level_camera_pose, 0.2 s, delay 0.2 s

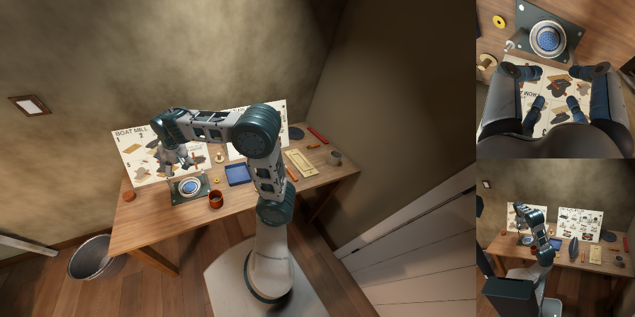R -275 516 469, -23 94 24, -97 -25 6, 72, tips 0 -46 157, 45 0 157, 0 45 158, -45 0 157. Base. Camera 715, 0 72 70, 100 0 0
R431629367477594524403475506072t500500500i500500500m500500500r500500500 B500500500

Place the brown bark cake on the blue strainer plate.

R412633369473593524404475489072
